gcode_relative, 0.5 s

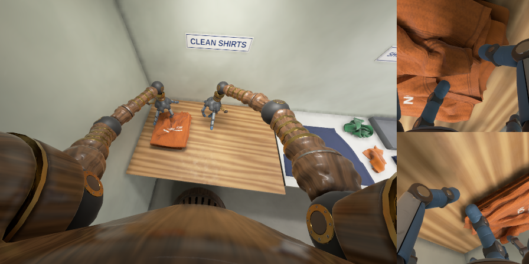R 774 -10 933, -14 31 -94, -19 93 33, 20, tips 0 -20 179, 146 0 157, 0 20 179, -146 0 158. L 772 335 921, 0 0 -100, 53 85 -1, 70, tips 0 45 179, 137 0 165, 0 -45 178, -144 0 159. Base. Head 5 60. Camera 107 8 1820, 49 4 -87, 9 -100 0

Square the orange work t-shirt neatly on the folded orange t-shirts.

T2 G91 G1 X0.1 Y-0.4 Z-19.3 A0.0 B0.0 C0.0 S70.3
